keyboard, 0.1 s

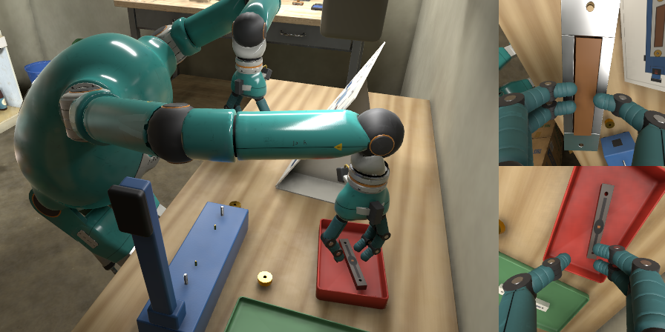R 187 512 518, 0 100 1, 95 0 30, 27, tips 0 -23 145, 12 21 146, -12 22 147. L 7 468 888, 1 100 0, 77 -1 -63, 18, tips 0 22 130, 12 -14 133, -12 -14 131. Base. Camera 588, 1 55 84, 100 -2 0

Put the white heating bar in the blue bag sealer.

R> a11 f1 s19 q6 L> x15
